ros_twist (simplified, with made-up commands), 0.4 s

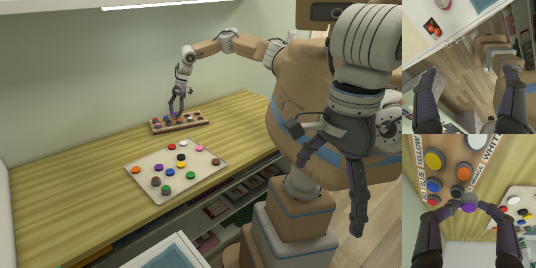R 421 -550 94, 30 18 -94, -50 87 0, 31, tips 0 -24 145, 0 24 146. L 225 341 370, 0 0 -100, 0 -100 0, 126, tips 0 75 146, 0 -74 147. Base. Camera 465 595 661, -13 -84 -52, -98 17 -3

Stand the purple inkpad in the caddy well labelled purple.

right_twist: {linear: {x: -0.133, y: -0.178, z: -0.029}, angular: {x: -0.01, y: 0.01, z: 0.30}}
right_gripper: {position: 0.016}
right_thumb: {thumb_x: 0.000, thumb_y: 0.000, thumb_z: 0.000}
right_index: {index_x: 0.000, index_y: 0.000, index_z: 0.000}
left_twist: {linear: {x: 0.000, y: -0.001, z: 0.000}, angular: {x: 0.00, y: 0.00, z: 0.00}}
left_gripper: {position: 0.126}
left_thumb: {thumb_x: 0.000, thumb_y: 0.000, thumb_z: 0.000}
left_index: {index_x: 0.000, index_y: 0.000, index_z: 0.000}
cmd_vel: {linear: {x: 0.000, y: 0.000}, angular: {z: 0.000}}
